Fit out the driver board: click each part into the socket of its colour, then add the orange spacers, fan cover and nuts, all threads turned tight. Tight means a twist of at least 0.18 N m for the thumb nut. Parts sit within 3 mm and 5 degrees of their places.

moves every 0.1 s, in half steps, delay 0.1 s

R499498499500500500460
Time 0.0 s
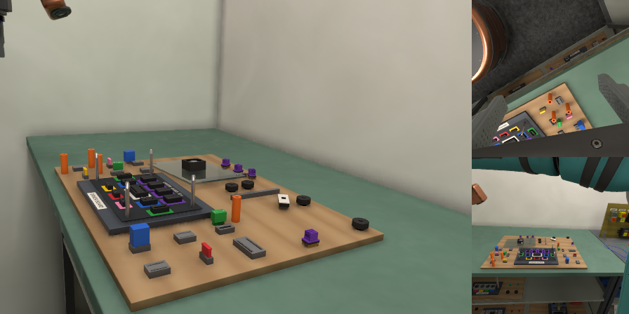C514 R373506447500600500478500598110

R500502497500500500460
R503510500500498500460
R510520502500498500460
R520528506500496500460
R531536510500494500500
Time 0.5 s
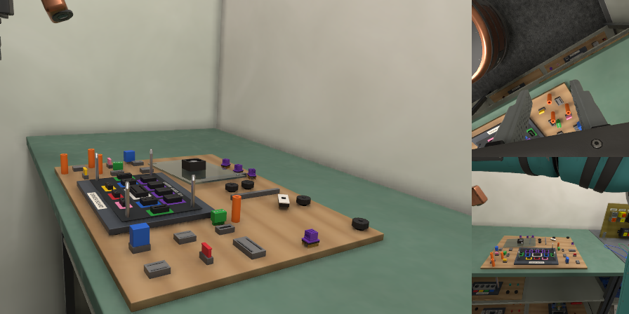C514 R374508448500600500478500597036

R542540516500490500500
R552546521501488499500
R563552524501486499500
R572556529501484499500
R585556533500482500500
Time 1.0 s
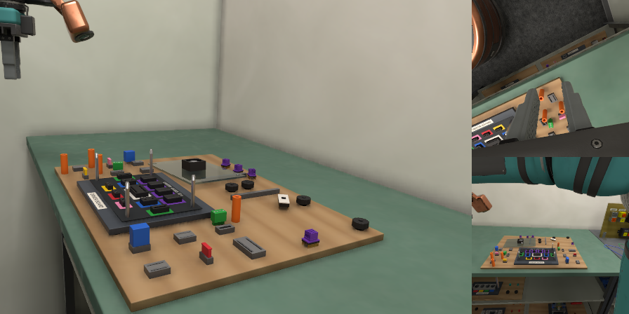C514 R383518452500600500470500596028

R595560538500480500500
R606562541500478500500
R613562543501476499500
R616562546501476499500
R613560546501476499500
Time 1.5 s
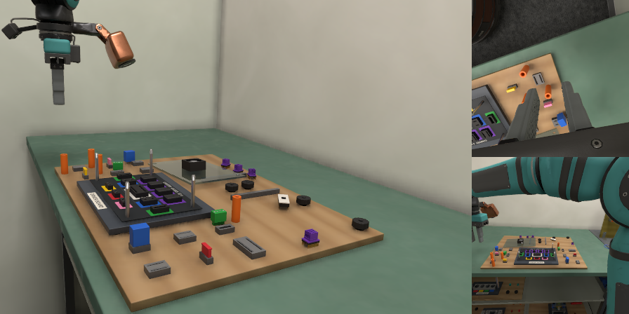C514 R403530460499600499457500590028

R606560544501478499500
R597558538501478499500
R588558533501480499500
R575554529501484499500
R564552525501486499500
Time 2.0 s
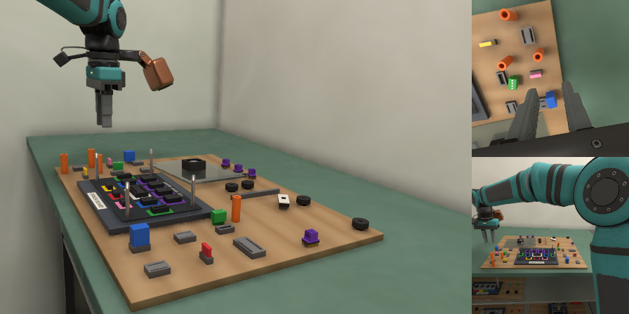C514 R424543468499600500443500582028

R552548521500490500500
R542542516500490500500
R532536511
R522528507
R511520503501498499500
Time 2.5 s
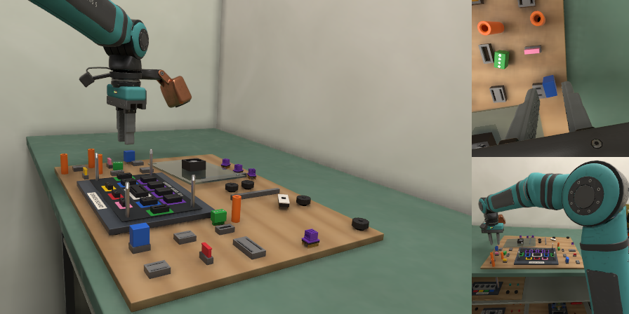C514 R434552472499600500437500578028

hold
hold
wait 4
R497494497
hold
hold
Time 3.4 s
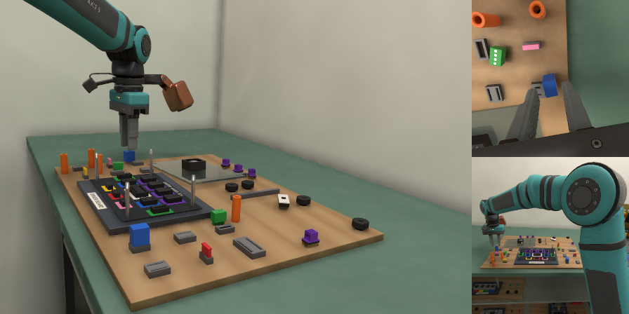C514 R435554473500600500437500578028

hold
hold
R500506497
R500516497
R500526497
R499528499500498500500
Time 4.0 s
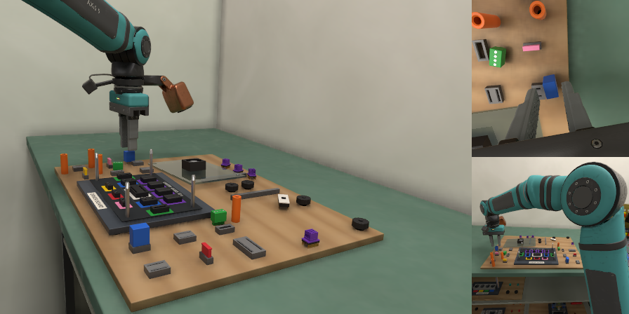C514 R435556473500600500437500578028

R499524499
R499516499
hold
hold
hold
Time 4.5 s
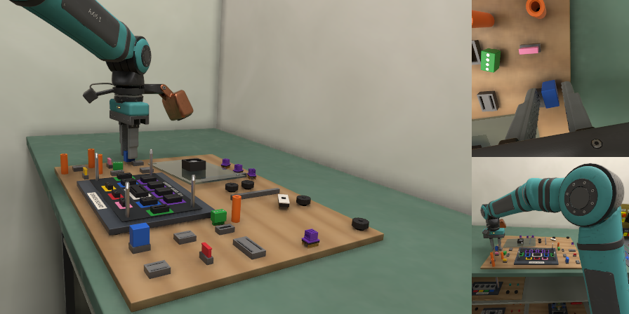C514 R435560473500600500436500577028

R500498497500500500478
hold
hold
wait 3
R499484499
R499470496
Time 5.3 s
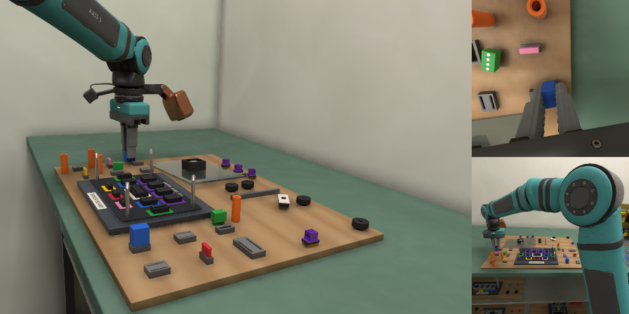C514 R435560473499600500436500577014

R500460489
R502458476500502500500
R509464456500504500500
R515468434500506500500
R521474405499508499500
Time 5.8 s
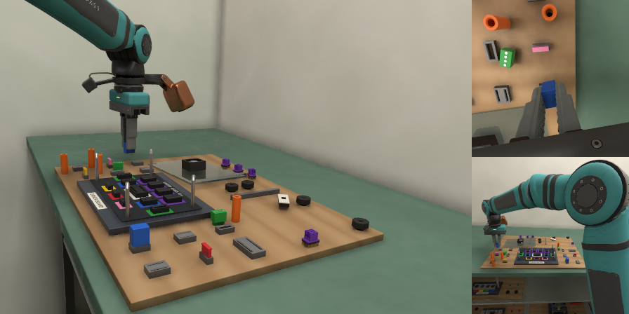C514 R436554469499600500437500578014

R528478382499510499500
R530484367499512499500
R531488360500512500500
R533494358500512500500
R531498363500512500500
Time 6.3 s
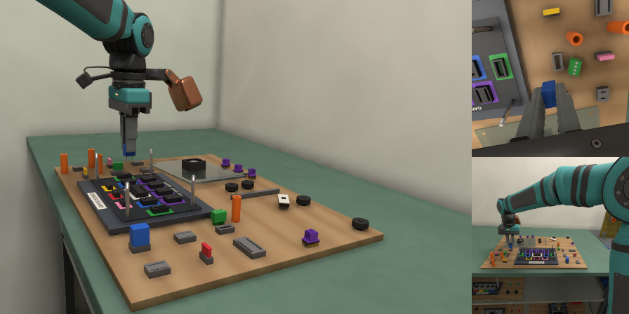C514 R441550445500600500443500582014

R528500377499510499500
R523502395499508499500
R516506423
R511508447500504500500
hold
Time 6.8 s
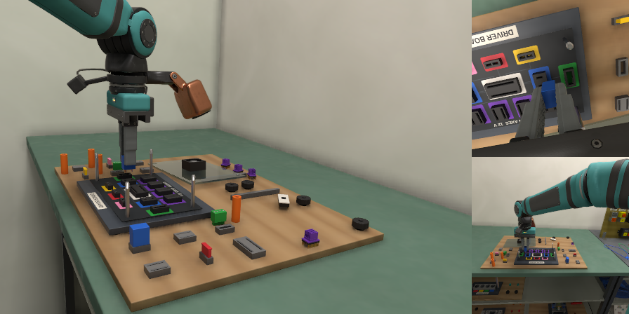C514 R447551424500600500448500586014

hold
R500498494
hold
hold
hold
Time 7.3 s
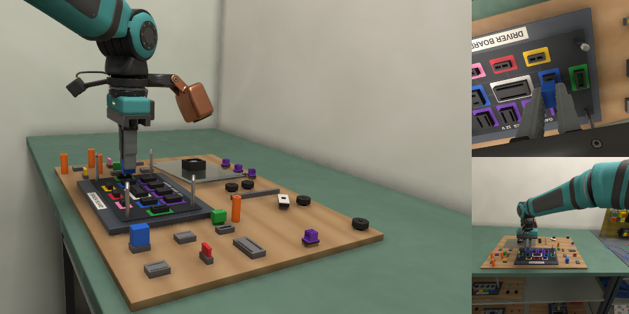C514 R447552421500600500449500586014

R499504499
R499508499
R499512499
R499514499
R499516499
R499522499
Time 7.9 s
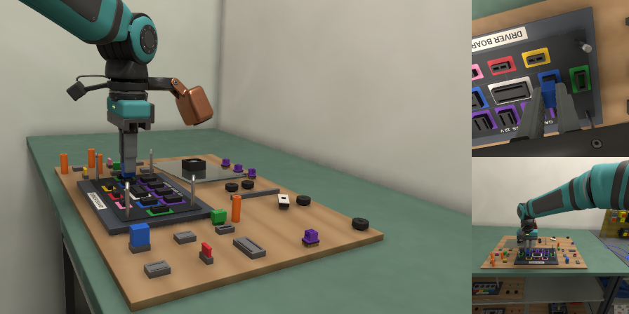C514 R447554421499600500449500586014

R499526499
R499532499
R499532499
R499532499
R499534499
hold
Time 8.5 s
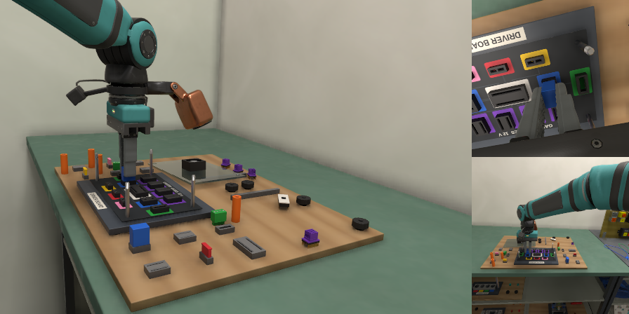C514 R447556421500600500449500586014

hold
R499514499
R499498499
R499494499
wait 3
R499494499500500500510
R499492499
R499478499
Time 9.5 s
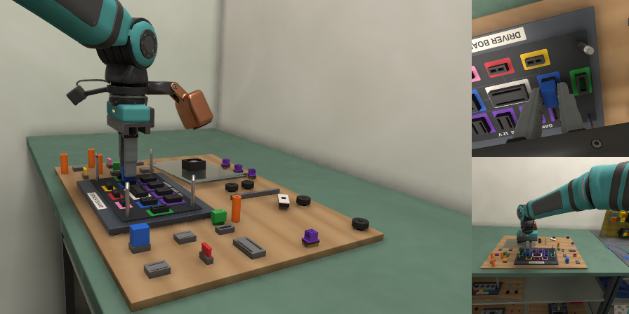C514 R447555421499600500449500586024

R500464497
R507456502
R519458509501502499503
R542472522501506499500
R567484534500508500500
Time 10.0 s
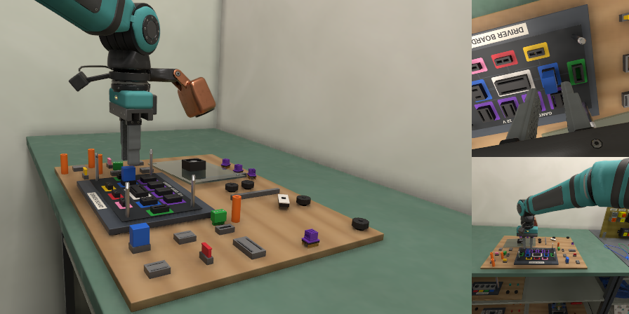C514 R449549422500600500449500586027

R591494549500512500500
R611502558500514500500
R622508565499518499500
R628512565499522499500
R626516566500524497500
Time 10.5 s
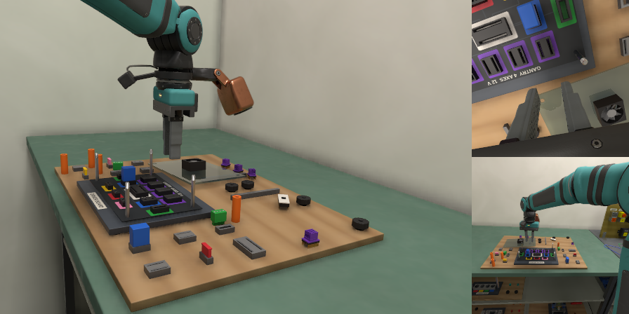C514 R468549433499600500457500591027

R626518566501524499500
R626520566501522499500
R626520566501520499500
R615520560501516499500
R600520552501514499500
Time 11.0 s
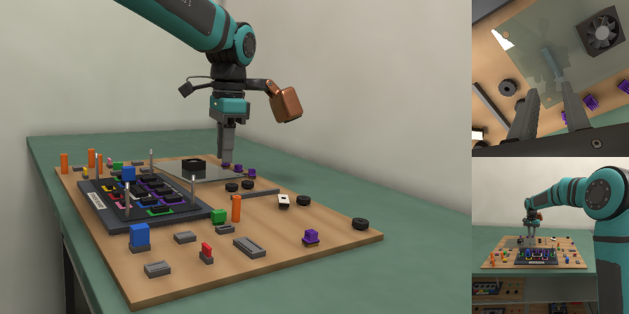C514 R494553447500600500472500596027

R572516537
R550512525500506500500
R525506512
hold
hold
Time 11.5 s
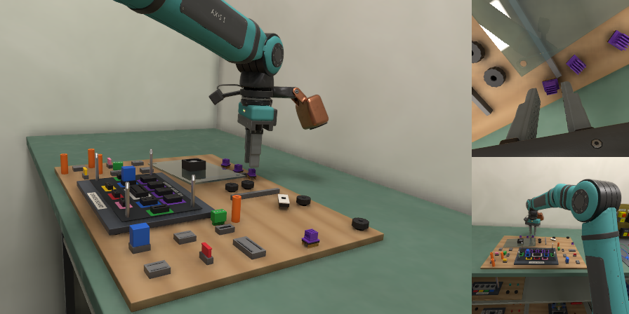C514 R507556453499600500477500597027

hold
R500506497
R500514497
R501520499
R501522499
R499518499501500499500
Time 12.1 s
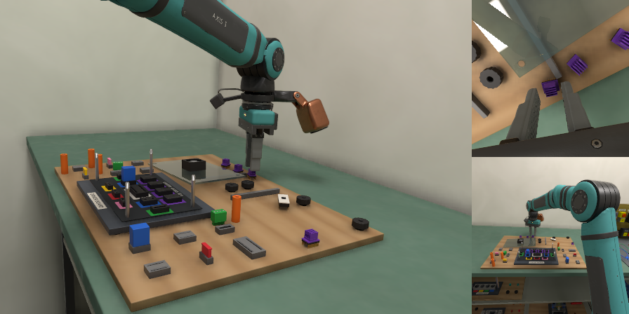C514 R507559453500600500477500597027

R499512499
hold
hold
hold
R499496499500500500473
hold
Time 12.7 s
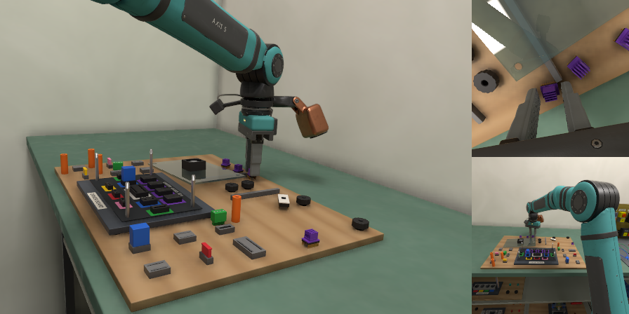C514 R507561454500600500477500597027

hold
hold
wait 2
R499482496
R499468496
R496458493500506500500
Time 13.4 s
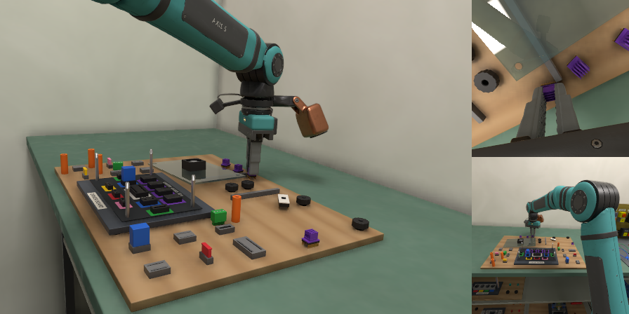C514 R507560453500600500477500597013

R492460488500514500500
R484468480500526500500
R477472469500538500500
R468476453500546500500
R460480442500550500500
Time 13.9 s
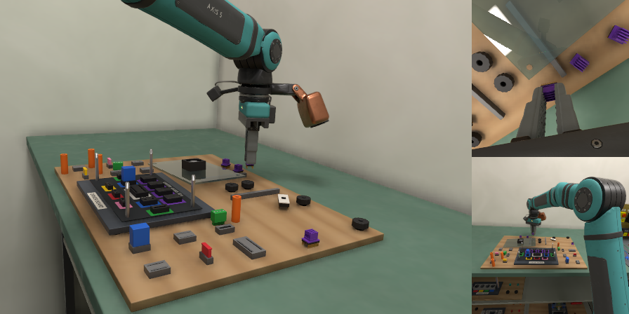C514 R505554450500600500492500600013

R449486427500552500500
R441488415500552500500
R432492402500552500500
R425492392500552500500
R420496386500552500500
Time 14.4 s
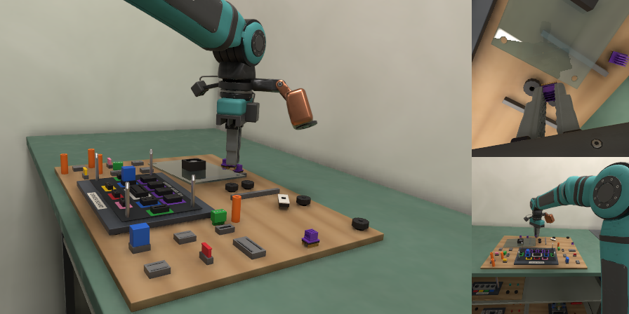C514 R494552435500600500528500596013

R418496385500550500500
R423498389499550501500
R429500397499550501500
R440502411499552501500
R447502424499552501500
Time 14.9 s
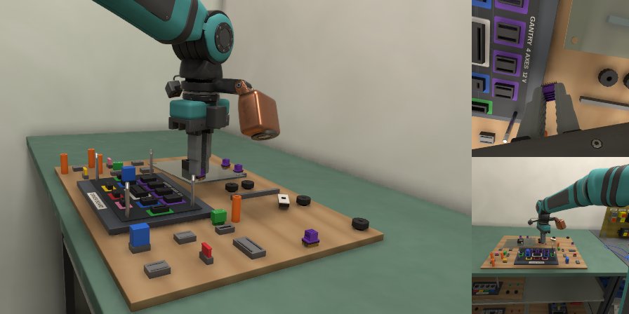C514 R479552413500600501560499580013

R457502439500552500500
R465502450500548500500
R475504464500540500500
R481504474499530501500
R489502485499518501500
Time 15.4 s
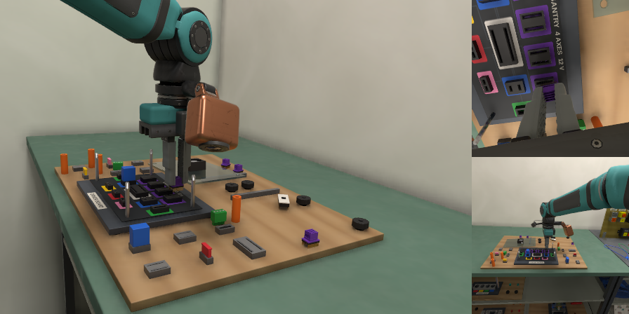C514 R471553402500600500583499556013

hold
hold
hold
R499502499
R497506497
R497510497
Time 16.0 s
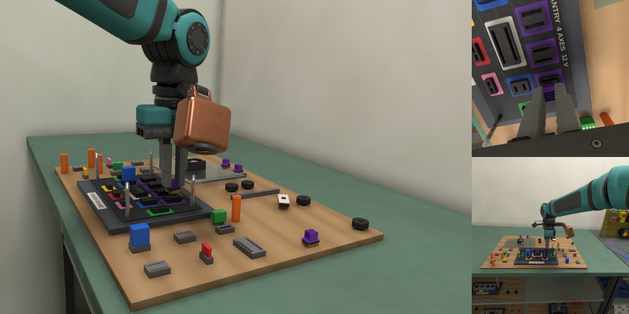C514 R471554401500600500586500551013

R497512497
R499516499
R500520497
R500526497
R500534497
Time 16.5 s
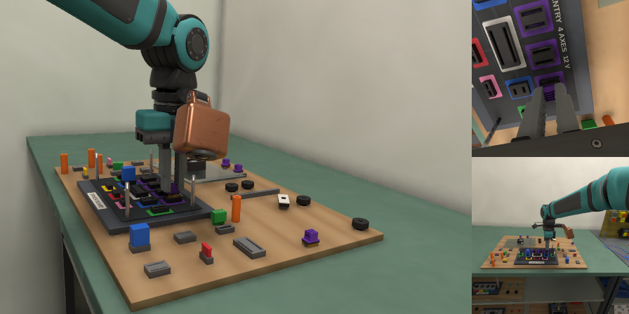C514 R470555401500600500586500551013

R500538497
R500542497
R499542499499502499500
hold
hold
hold
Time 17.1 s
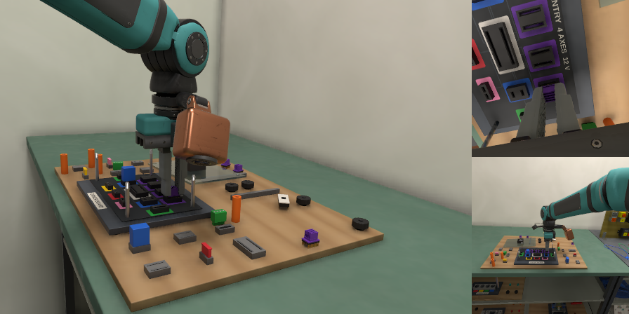C514 R471557401500600500586500551013

R497512497
R499496496
R499494496
hold
hold
R497492497500500500500
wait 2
R497494497500500500510
hold
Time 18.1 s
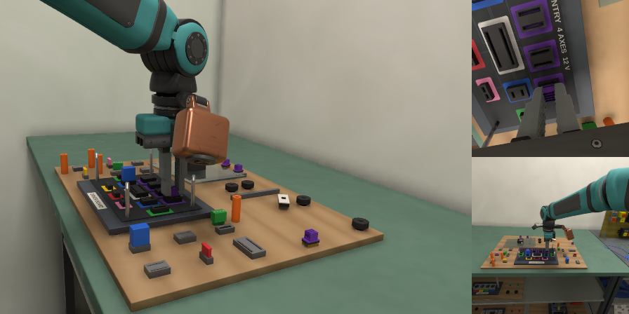C514 R471557401500600500586500551013

R500482497
R500468497
R500452497
R500442492
R505442479
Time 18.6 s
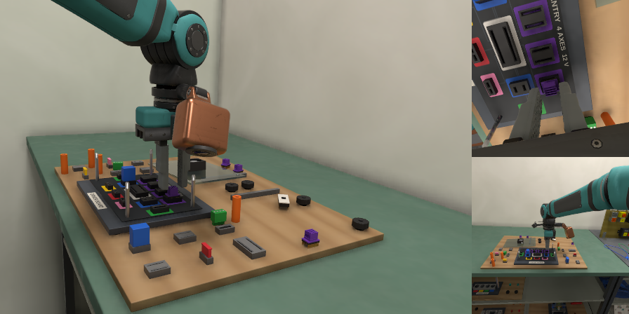C514 R471553401500600500586500550023

R514446462500500500496
R523462436
R532480414
R540500390
R546516376
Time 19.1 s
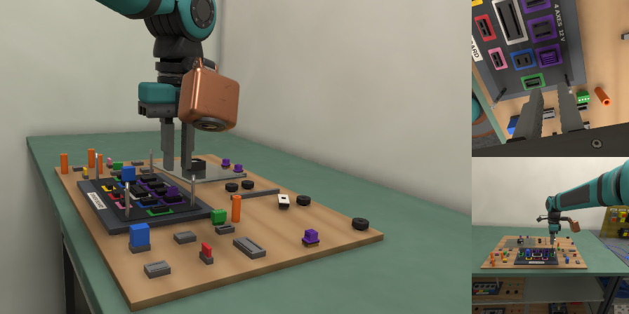C514 R474544393500600500586500551019

R549530370
R549540370499498499500
R544544386
R537544404
R526540430
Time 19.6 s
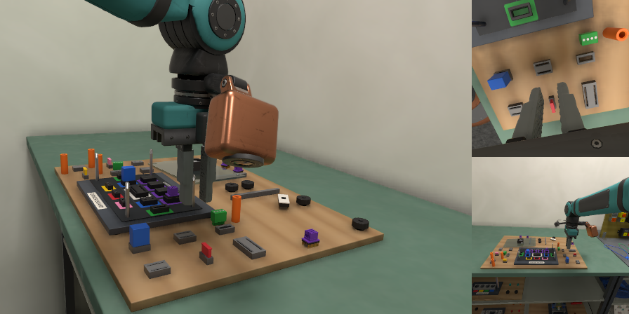C514 R483550369500600500586500551019

R516536453
R508522473
hold
hold
hold
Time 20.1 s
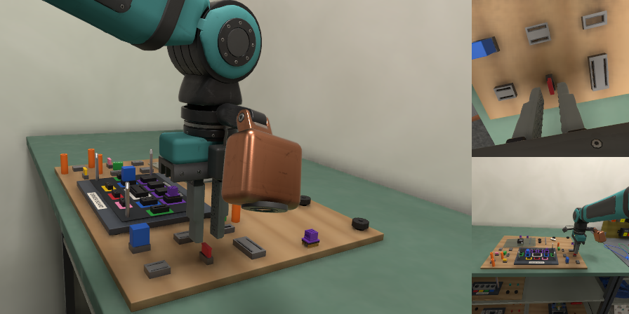C514 R487556359500600500586500551019

hold
R500506500
R500512500
R500520500
R499520501
R497516500
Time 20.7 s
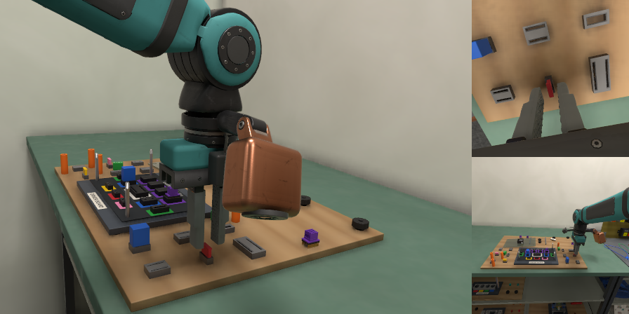C514 R487559359500600500586500551019

R497512500
R499506499
hold
hold
R499498499500500500482
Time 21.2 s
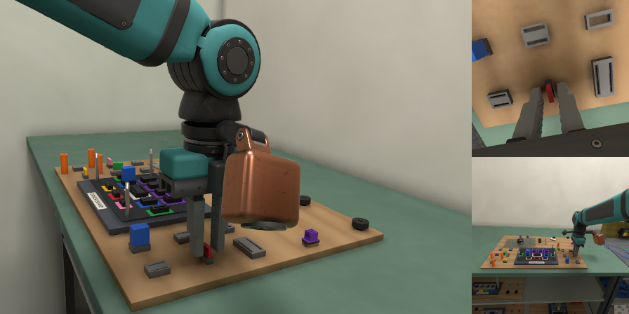C514 R487561359500600500586500551019

hold
hold
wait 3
R499486499
R497474500
R493460504
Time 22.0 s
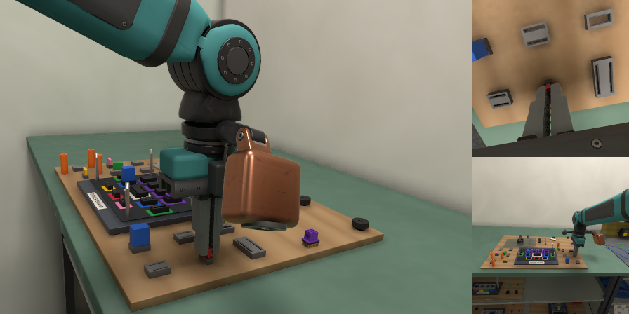C514 R487561359500600500586500551004

R485450514
R472444529
R457438545
R439440564
R424440580
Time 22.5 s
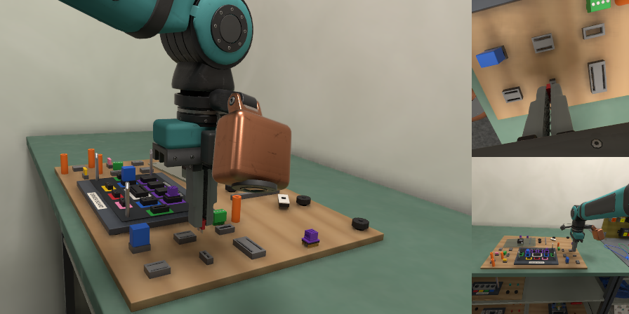C514 R484552363500600499586500551004

R413448594501500501500
R407456602
R402472606
R401488608
R401510605
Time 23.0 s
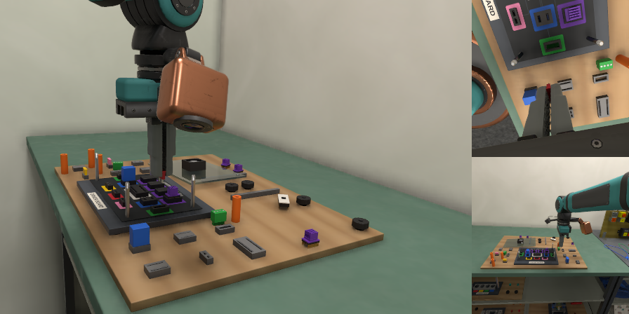C514 R468542381501600499586500551004

R407528599
R419544586
R433554572
R451556550
R466550534
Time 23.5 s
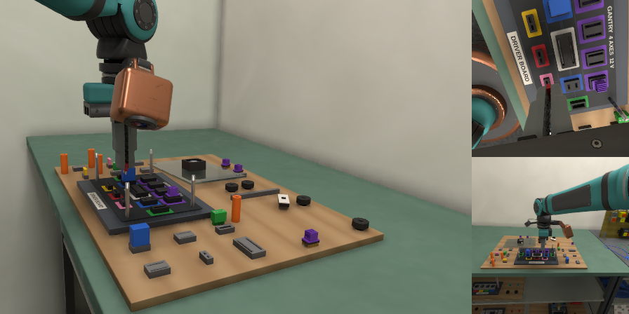C514 R450547400501600499586500551004

R481534518
hold
hold
hold
hold
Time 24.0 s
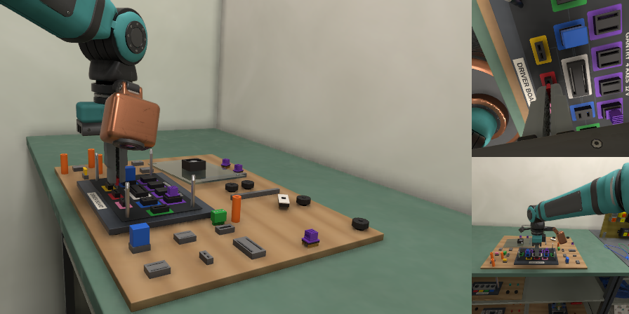C514 R446554405500600500586500551004

R499502496
R497506494
R497510494
R497512497
R499516499
R497520497
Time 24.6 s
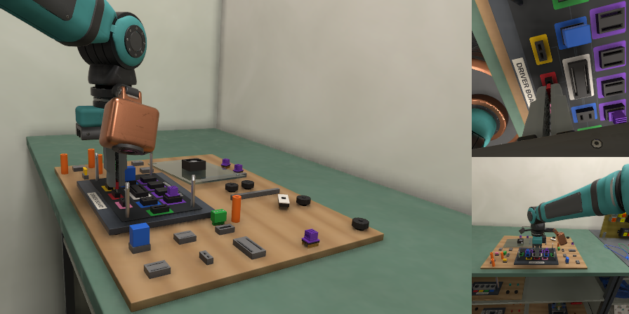C514 R446556404500600500586500551004

R497526497
R497532497
R499534499
R497532497
R497534497
hold
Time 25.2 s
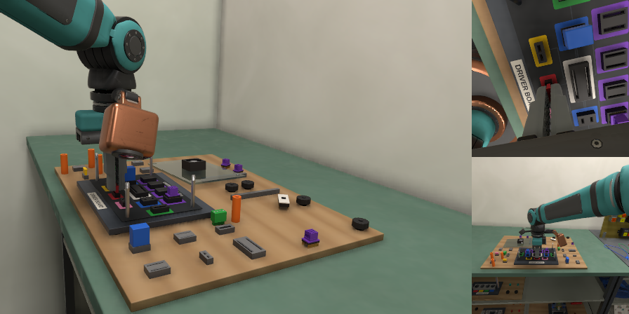C514 R446557404501600500586499551004

hold
R497514497
R497498497
R497494497
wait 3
R497496497500502500510
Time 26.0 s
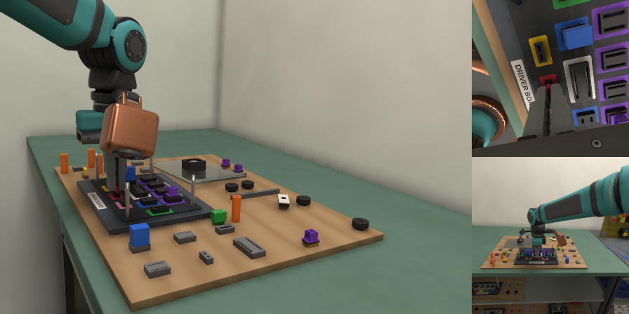C514 R446557404500600500586500551004

R497494497
R499484499
R499472501
R493458507
R485448516500498500504
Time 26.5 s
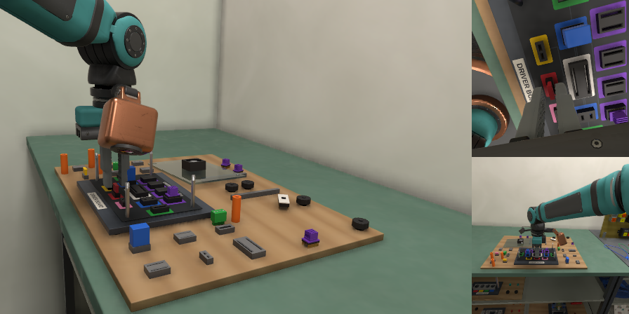C514 R446555405500600500586500550014

R470446536
R456446559
R440454582
R426464600
R417480611
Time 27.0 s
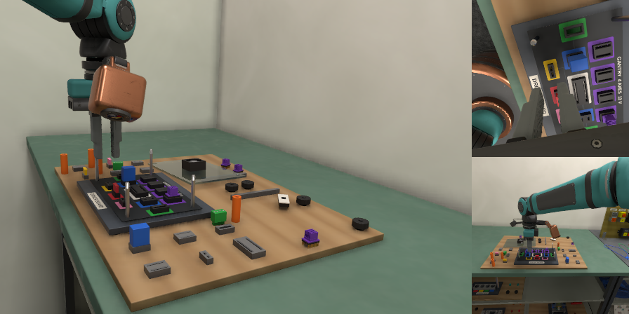C514 R439545415500600499586500551018

R416498613
R422528604
R433554589
R449570566
R464572544
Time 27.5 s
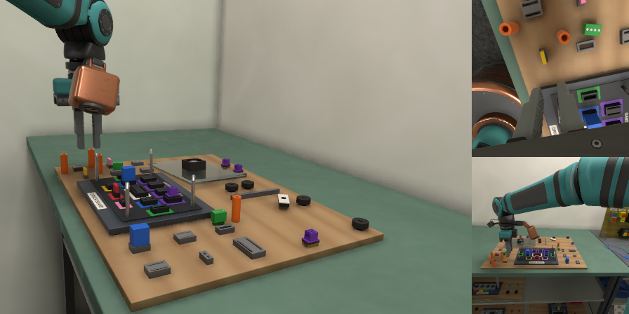C514 R424548436501600499586500551018

R481552523
hold
hold
hold
hold
